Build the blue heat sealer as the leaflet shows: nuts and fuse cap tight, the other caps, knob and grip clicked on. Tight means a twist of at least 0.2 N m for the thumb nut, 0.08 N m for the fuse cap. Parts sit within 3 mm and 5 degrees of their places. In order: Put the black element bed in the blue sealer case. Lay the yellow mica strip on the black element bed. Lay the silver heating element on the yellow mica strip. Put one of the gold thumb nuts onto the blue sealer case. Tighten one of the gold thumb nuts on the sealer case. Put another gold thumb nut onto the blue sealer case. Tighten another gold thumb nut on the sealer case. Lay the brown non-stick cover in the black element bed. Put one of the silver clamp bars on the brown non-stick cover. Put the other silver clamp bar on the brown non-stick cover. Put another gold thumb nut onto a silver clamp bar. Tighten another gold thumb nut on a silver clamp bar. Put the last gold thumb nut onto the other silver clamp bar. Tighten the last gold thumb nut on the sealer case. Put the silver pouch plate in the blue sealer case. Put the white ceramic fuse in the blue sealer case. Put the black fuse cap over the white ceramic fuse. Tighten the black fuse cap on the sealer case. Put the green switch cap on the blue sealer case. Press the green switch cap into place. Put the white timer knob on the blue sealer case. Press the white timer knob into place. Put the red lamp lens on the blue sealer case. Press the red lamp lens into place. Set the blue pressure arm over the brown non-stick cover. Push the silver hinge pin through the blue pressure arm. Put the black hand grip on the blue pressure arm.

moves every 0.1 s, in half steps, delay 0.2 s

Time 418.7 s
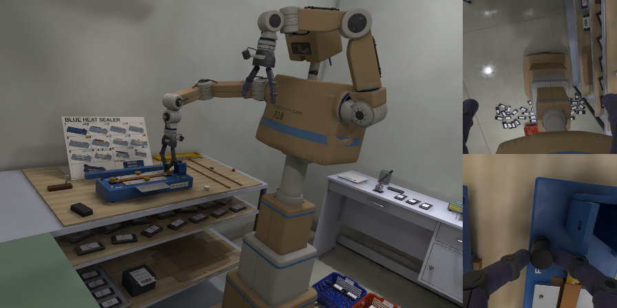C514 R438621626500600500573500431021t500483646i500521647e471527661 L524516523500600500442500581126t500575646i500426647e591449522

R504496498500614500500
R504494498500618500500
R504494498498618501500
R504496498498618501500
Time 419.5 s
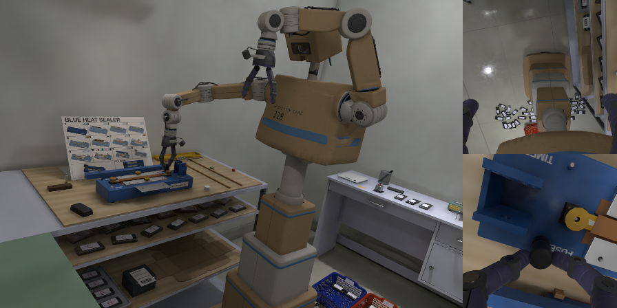C514 R439621626500600500432500426019t500483646i500518646e472531661 L524516523500600500442500581126t500575646i500426647e591449522

Rt500517493i500480491
hold
Rt500513495i500485494
Rt500504498i500495498
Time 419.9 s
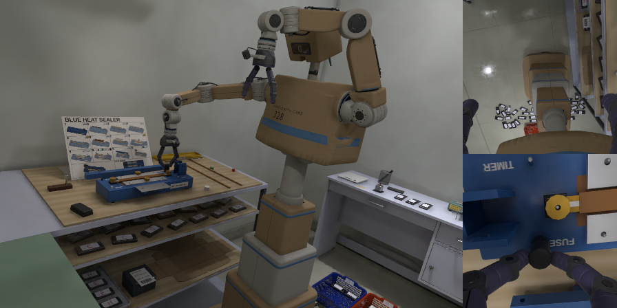C514 R439621626500600500418500442020t500482646i500518646e472531661 L524516523500600500442500581126t500575646i500426647e591449522

Rt500499500i500501500
R502494499501494502500t500497500i500503500
R502496499501484502500t500497500i500505500
R503496501500446500500i500504500
R504496500500404500500t500499500i500502500
R504496500500384500500t500499500
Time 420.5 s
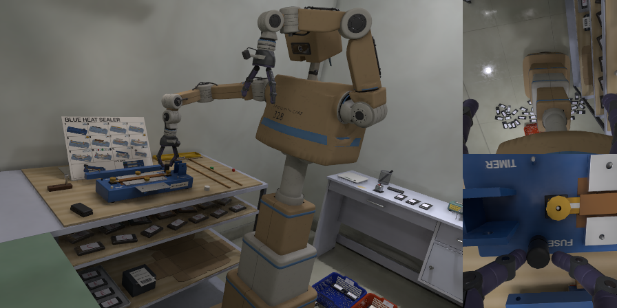C514 R438621626500600500430500428028t500478647i500522646e472531661 L524516523500600500442500581126t500575646i500426647e591449522

R504498500500382500500
R504496500500378500500i500501500
R504496498501380502500
R504496500501378502500e495486494
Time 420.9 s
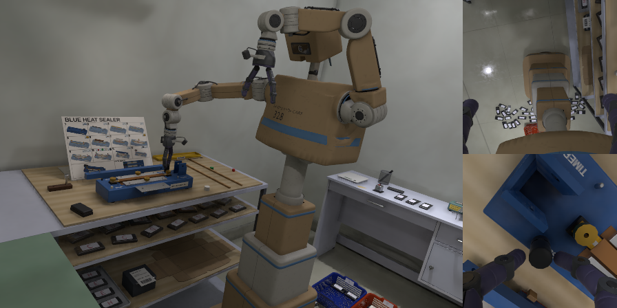C514 R438621626500600500509500400029t500477647i500522646e472529661 L524516523500600500442500581126t500575646i500426647e591449522

R504496500500388500500
R503496501500430500500
hold
R502496499501496502500
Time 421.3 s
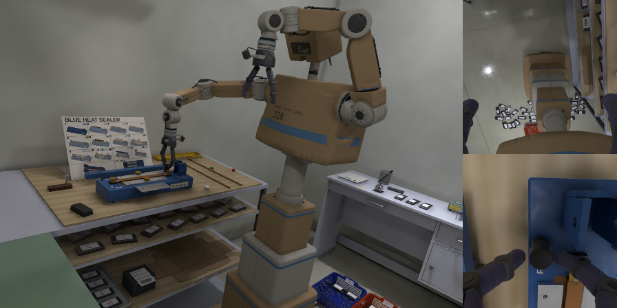C514 R438621626500600500575500434030t500477647i500523646e471527661 L524516523500600500442500581126t500575646i500426647e591449522

hold
hold
R504496498500502500500t500506499i500496500
hold
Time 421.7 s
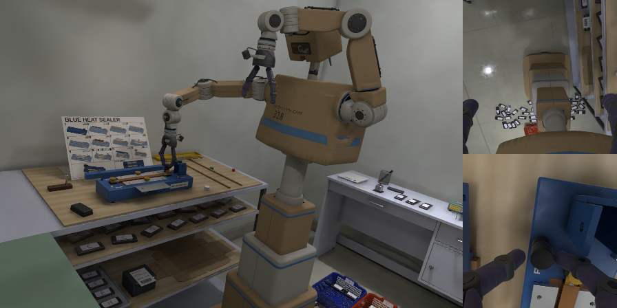C514 R438621626499600500576500435030t500477647i500523646e471527661 L524516523500600500442500581126t500575646i500426647e591449522

R504496500500504500500t500506499i500496500
R504496500500506500500t500505500i500501500
R504496500500506500500t500502500i500496499
R504496500500516500500t500507497i500487496
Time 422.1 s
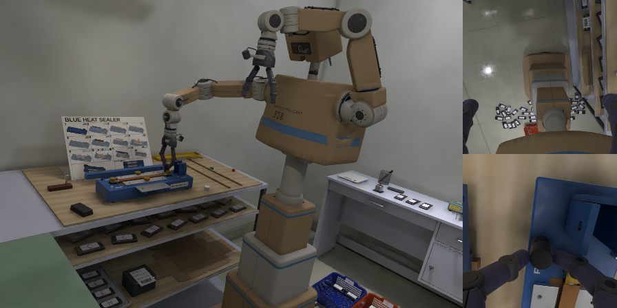C514 R438621626500600500574500433022t500482646i500521647e471527661 L524516523500600500442500581126t500575646i500426647e591449522

R504496500500554500500t500512494i500478492
R504496500500594500500t500514494i500478491
R503496501500616500500t500515494i500478491
R502496499500618500500
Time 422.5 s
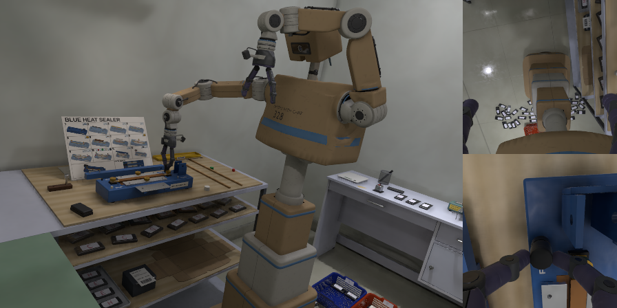C514 R439621626500600500544500410019t500483645i500519646e471528661 L524516523500600500442500581126t500575646i500426647e591449522

R502494499500620500500e500506496
R502494499500620500500
R501494497500618500500
R501494497500612500500
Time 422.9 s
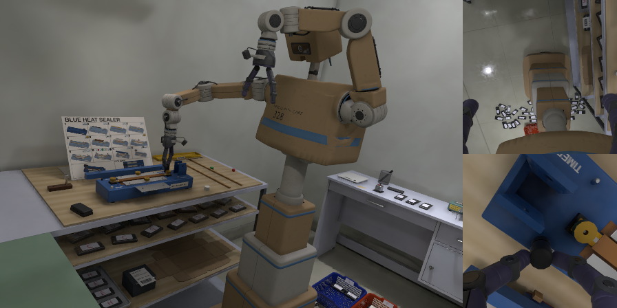C514 R439621626500600500459500409019t500483646i500518646e472530661 L524516523500600500442500581126t500575646i500426647e591449522

R502494499499570503500
R502496499499528503500
hold
R501494497500500500500
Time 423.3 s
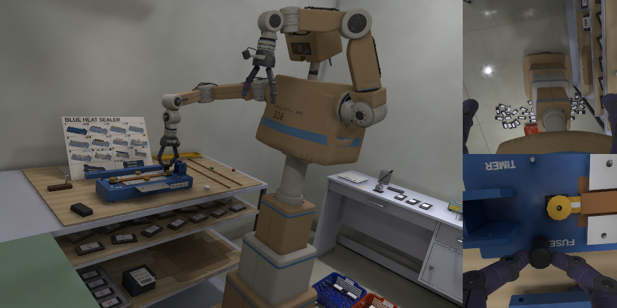C514 R439621626500600500418500442019t500483646i500518646e472532662 L524516523500600500442500581126t500575646i500426647e591449522

hold
hold
Rt500512495i500485494
R501494497500496500500t500504499i500495499
R502494499500494500500t500499500i500501500
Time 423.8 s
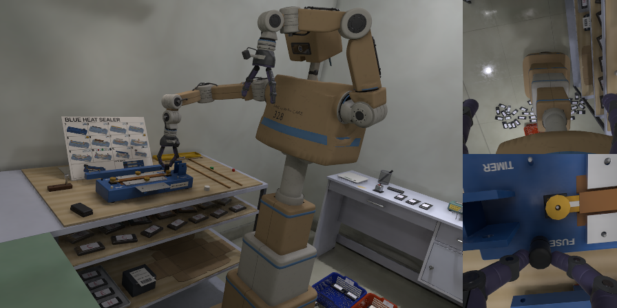C514 R439621626500600500418500443019t500482646i500518646e472532662 L524516523500600500442500581126t500575646i500426647e591449522

R502496499500484500500t500497500i500503500
R502496499501446502500t500497500i500504500
R502496499501404502500
R504496500500384500500i500502500
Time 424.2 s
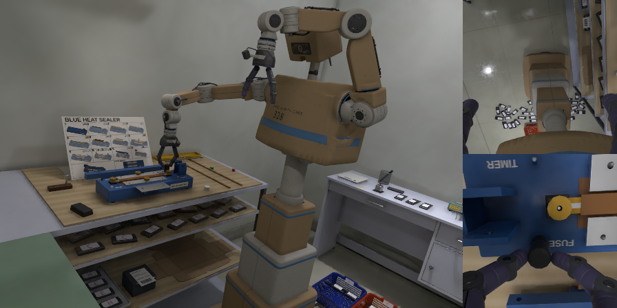C514 R438621626500600500430500428025t500479646i500520646e472531661 L524516523500600500442500581126t500575646i500426647e591449522

R504496500500378500500t500499500e496484495
R504496498500378500500
R504496500500378500500i500501500
R504496500500378500500
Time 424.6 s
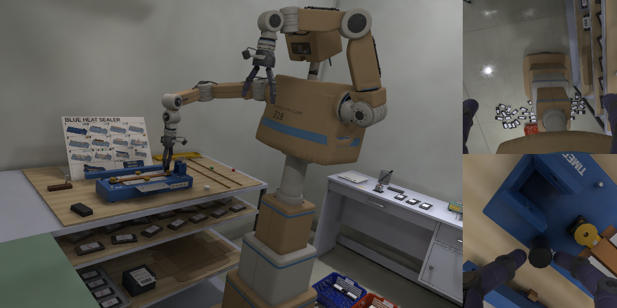C514 R438621626500600500509500400028t500477646i500522646e471528661 L524516523500600500442500581126t500575646i500426647e591449522

R504496500500388500500
R504496500500426500500
R504496500501472502500
hold
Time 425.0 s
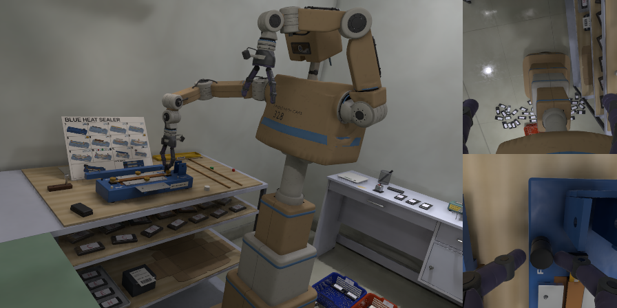C514 R438621626500600500575500434029t500477646i500523646e471527661 L524516523500600500442500581126t500575646i500426647e591449522

hold
Rt500506499i500496500
R504498498500502500500
R504498498500504500500t500506500i500496500
R502496499500506500500t500502500i500501500
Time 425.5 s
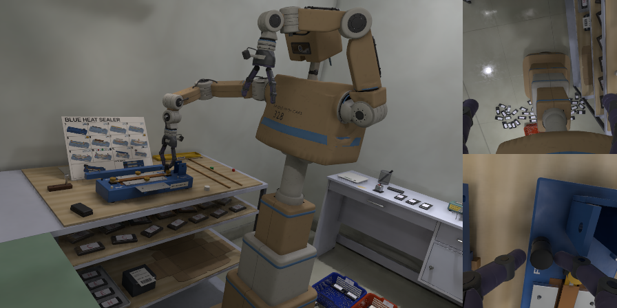C514 R438621626499600500576500435025t500480646i500522646e471527661 L524516523500600500442500581126t500575646i500426647e591449522

R503496501500506500500t500505498i500492497
R504496500500516500500t500510496i500483494
R504496498500554500500t500514494i500476491
R504496498500594500500i500478491
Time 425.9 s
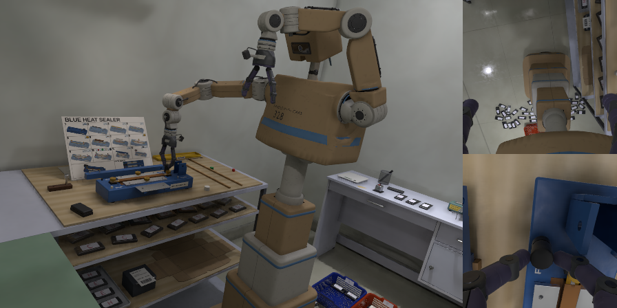C514 R438621626500600500573500431021t500483646i500520646e471527661 L524516523500600500442500581126t500575646i500426647e591449522

R502496499500614500500t500515494i500478491e500506496
R502496499500620500500
R502494499500618500500
R502494499498618501500
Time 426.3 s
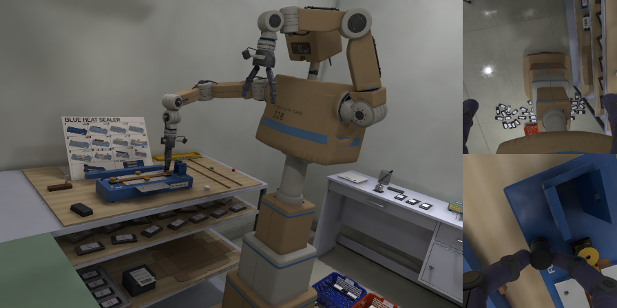C514 R439621626500600500512500401019t500483646i500519646e471529661 L524516523500600500442500581126t500575646i500426647e591449522

R502496499498620501500
R500494500500612500500
R499494498500570500500
R499494498501526502500
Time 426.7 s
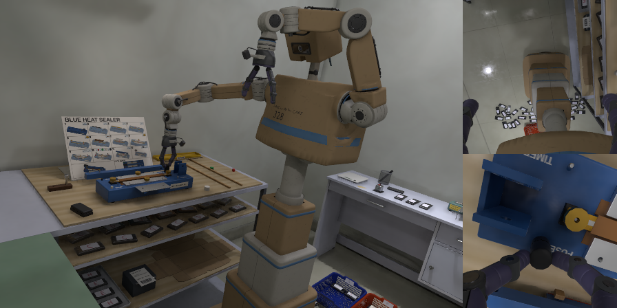C514 R439621626500600500432500426019t500483646i500518646e472532661 L524516523500600500442500581126t500575646i500426647e591449522

hold
hold
Rt500512495i500485494
R500494500498498501500t500504499i500495499
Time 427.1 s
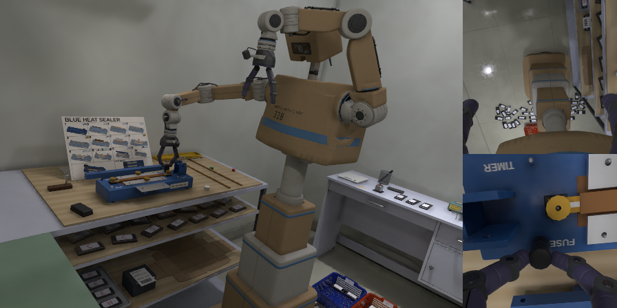C514 R439621626500600500418500442019t500483646i500518646e472532661 L524516523500600500442500581126t500575646i500426647e591449522

R500494500498494501500t500499500i500501500
R500496500501484502500t500497500i500503500
R502496499501446502500t500497500i500504500
R504496498500404500500e496486495
R504496498500382500500i500501500
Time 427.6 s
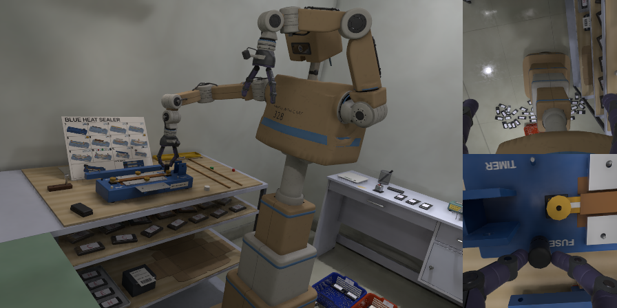C514 R438621626500600500424500435024t500479646i500520646e472532661 L524516523500600500442500581126t500575646i500426647e591449522

R504496498500378500500t500498500
R504496500500380500500i500501500
R504496500500380500500
R504496500501378502500
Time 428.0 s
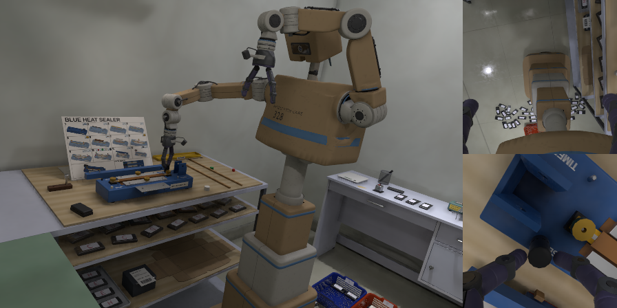C514 R438621626500600500498500400028t500477646i500522646e471529661 L524516523500600500442500581126t500575646i500426647e591449522

R504496500501388502500
R502496499500430500500
R504496500500472500500
R504496500
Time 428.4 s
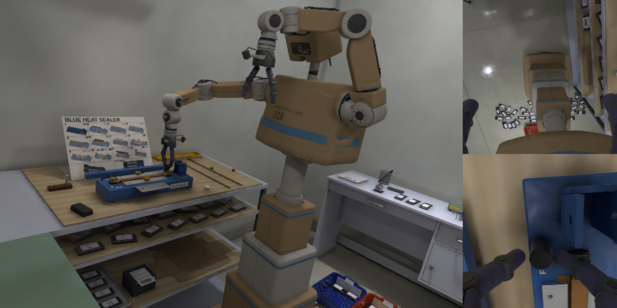C514 R438621626500600500572500431030t500476646i500523646e471527661 L524516523500600500442500581126t500575646i500426647e591449522

hold
Rt500506499i500496500
R504496498500502500500
Rt500506500
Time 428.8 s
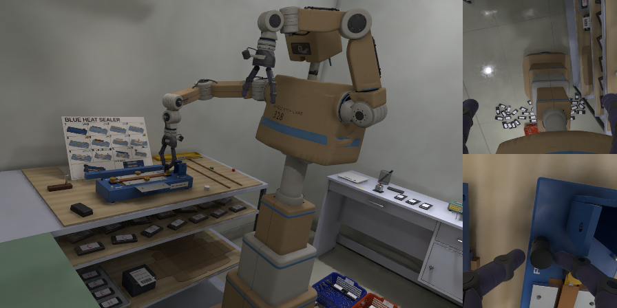C514 R438621626500600500576500435028t500477646i500522646e471527661 L524516523500600500442500581126t500575646i500426647e591449522

R503498501500504500500t500504500i500501500
R503498501500506500500t500502499i500495498
R504496500500508500500t500507497i500486495
R504496500500516500500t500512494i500477491e498496495
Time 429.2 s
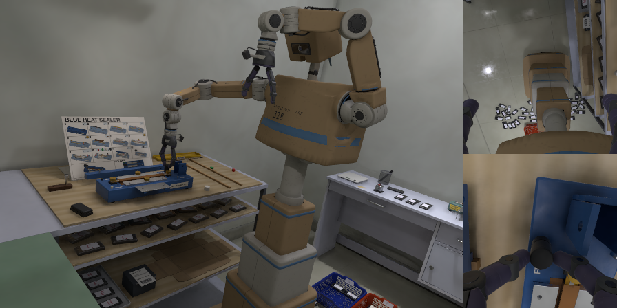C514 R438621626500600500574500433022t500483646i500521646e471527661 L524516523500600500442500581126t500575646i500426647e591449522

R504496500500554500500t500511495i500481493
R503496501500594500500t500511495
R503496501500614500500t500513495i500480492
R502496499500618500500t500514495i500479492
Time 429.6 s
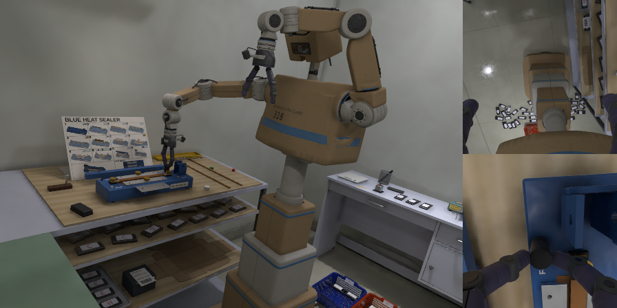C514 R438621626500600500544500410019t500483645i500519646e471528661 L524516523500600500442500581126t500575646i500426647e591449522

R502496499500618500500
R504494498500618500500
R504494498500620500500e501506497
R502496499500614500500
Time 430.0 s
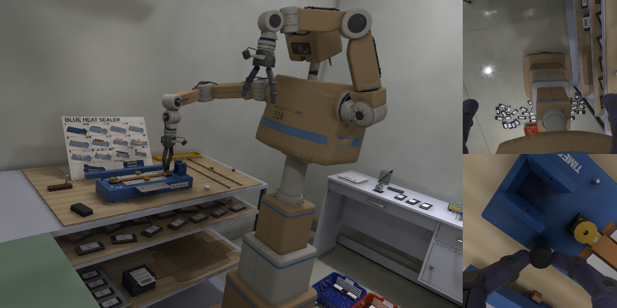C514 R438621626500600500460500408019t500483646i500518646e472531661 L524516523500600500442500581126t500575646i500426647e591449522

R501496497500570500500
hold
hold
hold
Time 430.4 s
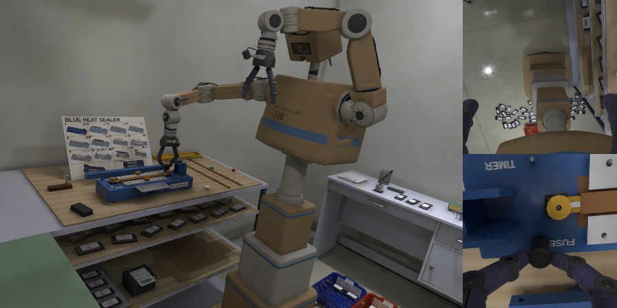C514 R439621626501600500418500442019t500482646i500517646e472531661 L524516523500600500442500581126t500575646i500426647e591449522

Rt500508497i500490497
Rt500501500i500499500
R502496499499494503500t500498500i500502500
R502496499499484503500t500497500i500504500
R504496498500446500500
R504496498500404500500i500502500
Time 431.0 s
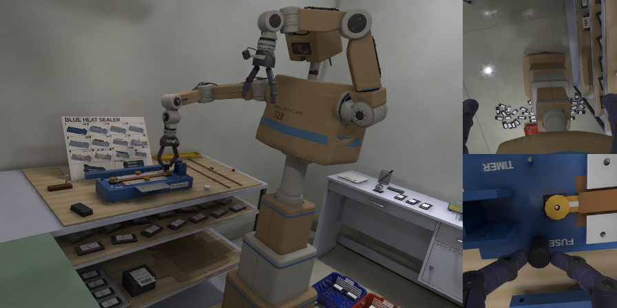C514 R438621626500600500420500440023t500479646i500519646e472531662 L524516523500600500442500581126t500575646i500426647e591449522

R504496500500382500500
R504496500501380502500t500499500
R504496500501380502500i500501500
R504496500500378500500e494484492
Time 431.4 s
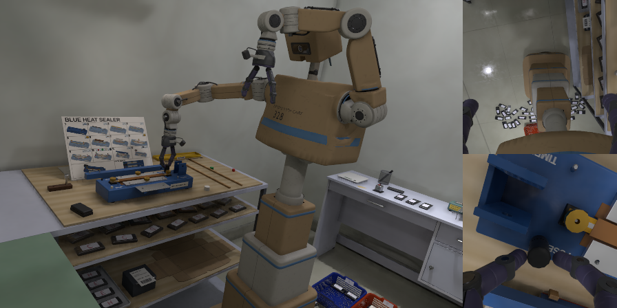C514 R438621626500600499476499403027t500478646i500521646e472530661 L524516523500600500442500581126t500575646i500426647e591449522

R504496500500380500500t500499500
R502496499501388502500i500501501
R503496501501428502500
R504496500
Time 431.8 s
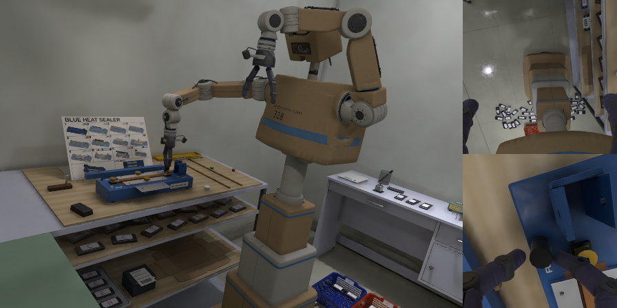C514 R438621626500600499560500420029t500477646i500522646e471527661 L524516523500600500442500581126t500575646i500426647e591449522

R504496500500496500500
hold
hold
R504496498500502500500t500505500i500494500
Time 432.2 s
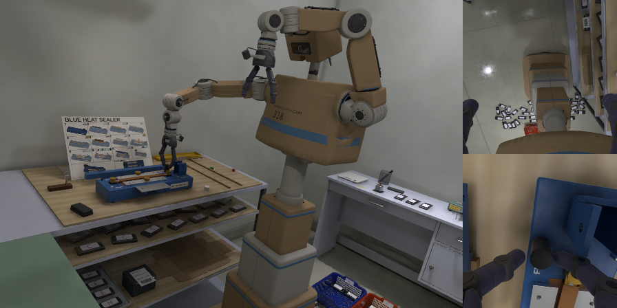C514 R438621626500600500576500435030t500476646i500523647e471527661 L524516523500600500442500581126t500575646i500426647e591449522

hold
R502496499500504500500t500505500i500494500
R503496501501506502500t500505500i500499499
R503496501501508502500t500503500
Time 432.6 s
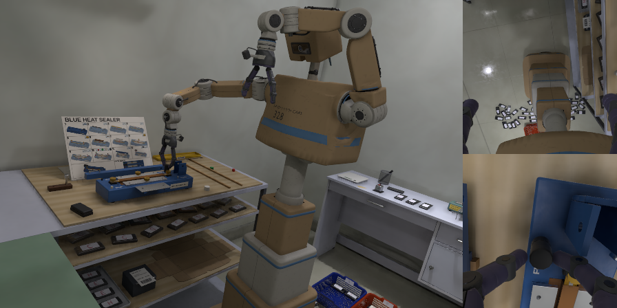C514 R439621626500600499576500435023t500481646i500520647e471527661 L524516523500600500442500581126t500575646i500426647e591449522

R503498501500516500500t500506498i500488496
R504498498500554500500t500510495i500479492
R504496498500594500500t500514493i500473489
R504496498500614500500
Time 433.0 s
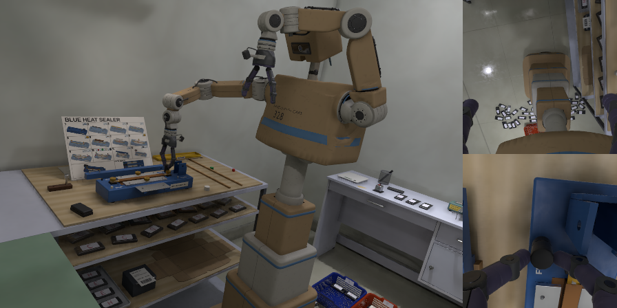C514 R438621626500600500567500426020t500483646i500520647e471527661 L524516523500600500442500581126t500575646i500426647e591449522

R502494499500620500500i500476490
R502494499500620500500e500506496
R502494499500618500500t500515494
R500494500498620501500
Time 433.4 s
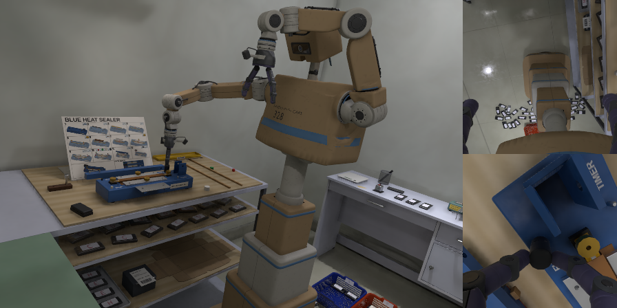C514 R439621626500600500491500400019t500483646i500518647e472530661 L524516523500600500442500581126t500575646i500426647e591449522

R500494500498612501500
R500494500500572500500
hold
R502494499501504502500
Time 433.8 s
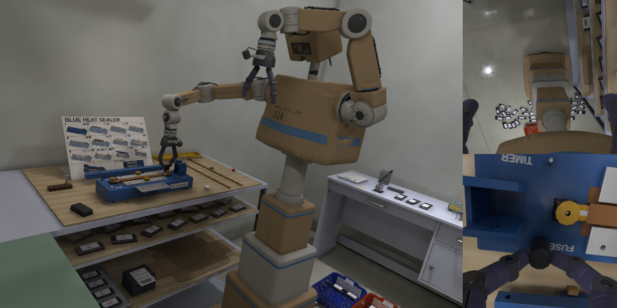C514 R439621626500600499422500438018t500482646i500517646e472532661 L524516523500600500442500581126t500575646i500426647e591449522

hold
hold
Rt500512495i500483493
R500494500500498500500t500504498i500494498
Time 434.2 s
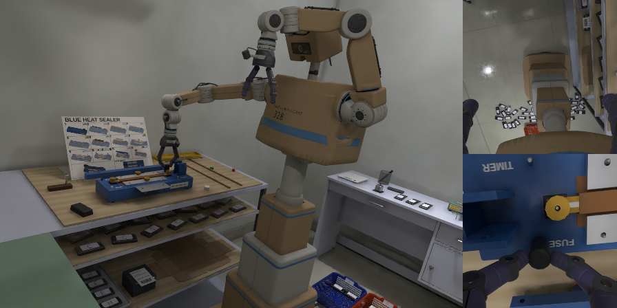C514 R439621626500600500418500442019t500482646i500517646e472532661 L524516523500600500442500581126t500575646i500426647e591449522

R500494500500494500500t500499500i500501500
R502494499500484500500t500497500i500503500
R503496501500446500500t500496500i500505500
R504496500501404502500
R504496500501382502500t500499500i500503500
